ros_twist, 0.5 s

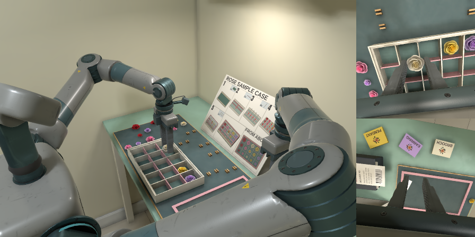R 627 -256 173, 1 0 -100, -99 13 0, 34. L 537 206 84, 0 1 -100, -14 -99 -1, 43. Base. Camera 76 -582 727, 48 73 -49, 82 -57 -5

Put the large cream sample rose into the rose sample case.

right_twist: {linear: {x: 0.000, y: -0.001, z: 0.000}, angular: {x: 0.00, y: 0.00, z: 0.00}}
right_gripper: {position: 0.034}
left_twist: {linear: {x: 0.013, y: -0.050, z: -0.033}, angular: {x: 0.00, y: 0.00, z: 0.00}}
left_gripper: {position: 0.042}
cmd_vel: {linear: {x: 0.000, y: 0.000}, angular: {z: 0.000}}
